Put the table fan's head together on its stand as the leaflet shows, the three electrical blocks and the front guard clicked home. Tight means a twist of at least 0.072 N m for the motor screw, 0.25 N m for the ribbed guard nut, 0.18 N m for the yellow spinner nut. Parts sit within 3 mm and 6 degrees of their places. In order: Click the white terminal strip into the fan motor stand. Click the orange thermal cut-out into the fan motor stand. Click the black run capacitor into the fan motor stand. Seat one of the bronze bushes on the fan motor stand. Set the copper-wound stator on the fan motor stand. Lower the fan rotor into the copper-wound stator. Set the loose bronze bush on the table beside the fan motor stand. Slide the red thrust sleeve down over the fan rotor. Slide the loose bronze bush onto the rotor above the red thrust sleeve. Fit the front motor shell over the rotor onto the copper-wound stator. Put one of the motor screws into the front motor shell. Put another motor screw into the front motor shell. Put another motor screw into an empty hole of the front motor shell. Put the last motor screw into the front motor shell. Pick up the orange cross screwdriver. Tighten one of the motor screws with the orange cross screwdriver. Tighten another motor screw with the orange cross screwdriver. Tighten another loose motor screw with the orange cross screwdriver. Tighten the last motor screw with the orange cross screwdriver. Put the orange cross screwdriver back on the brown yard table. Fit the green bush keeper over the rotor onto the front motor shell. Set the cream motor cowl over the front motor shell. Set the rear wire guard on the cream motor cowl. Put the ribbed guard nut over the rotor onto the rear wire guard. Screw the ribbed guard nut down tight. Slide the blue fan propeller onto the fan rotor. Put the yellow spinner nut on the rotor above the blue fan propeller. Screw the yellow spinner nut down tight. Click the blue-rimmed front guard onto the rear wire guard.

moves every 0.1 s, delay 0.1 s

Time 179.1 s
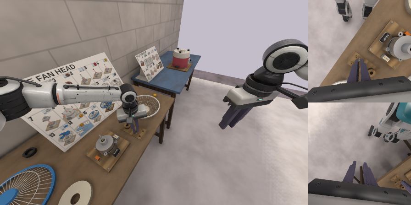C543 R572590312500600500403500478028e630533265 L472630330500600501405500470008e412541295

L451482491e459487477
L448483490
L448484491
L452490492
L459496493
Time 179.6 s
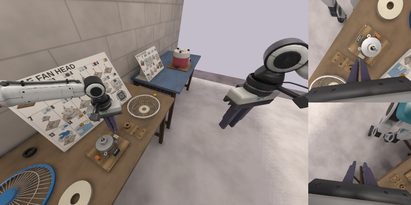C543 R572589312500600500403500478028e630533266 L444619325500600500405500470008e387534278

L472505495
L483513498
L493511500
L498504500
Le500497500
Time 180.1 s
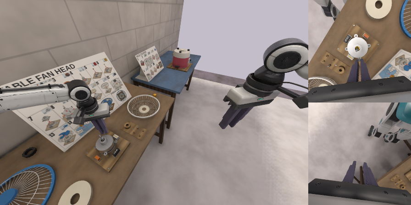C543 R572589312500600500403500478028e630533265 L435623323500600500405500470008e382536273

hold
hold
hold
hold
L500505500
L500511501
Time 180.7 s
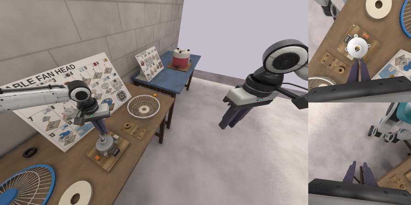C543 R572590312500600500403500477028e630533265 L435623323500600500405500470008e382536273

L500512501
L500509500
hold
hold
L500500500
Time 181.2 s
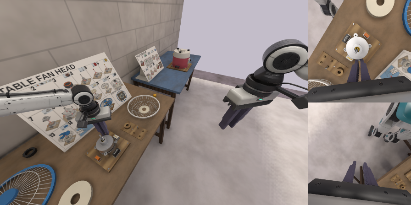C543 R572590312500600500403500478028e630533265 L435628323500600500405500470008e383538274

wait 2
L500503500
L500506500
hold
L500501501
hold
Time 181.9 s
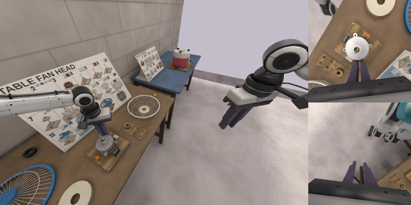C543 R572590312500600500403500478028e630533265 L435630323500600500405500470008e383539274

hold
L500500501500500500510
L500500501500500500509
hold
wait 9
L500488500
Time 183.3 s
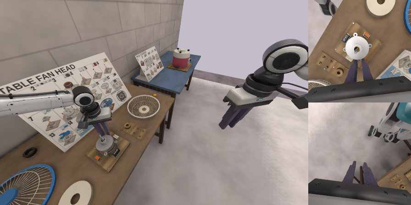C543 R572590312500600500403500478028e630533265 L435630324500600500405500470017e383539275

L502477500
L509477503
L517484507500500500505e510490510
L527491512
L535497515
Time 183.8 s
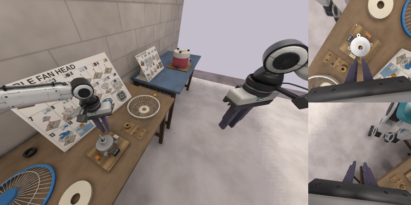C543 R572590312500600500403500478028e630533265 L440620326500600500405500470017e387534279

L542502517
L544505519
L545507519e538504524
L544508518e539504521
L538511515e537508518
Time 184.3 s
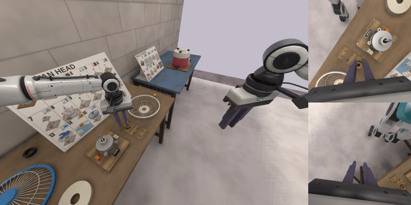C543 R572590312500600500403500478028e630533265 L461622335500600499405499470022e403536291

L530515513e529511512
L518518509e518511506
L509518504e510509503
L503510501e503506501
L501504500e500503500
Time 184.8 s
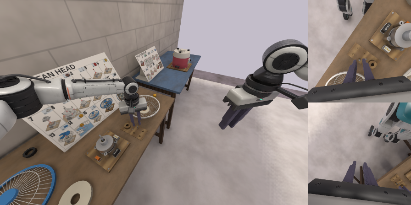C543 R572590312500600500403500478028e630533265 L474630341500600499405499470022e418541297

hold
hold
hold
hold
hold
L500510500
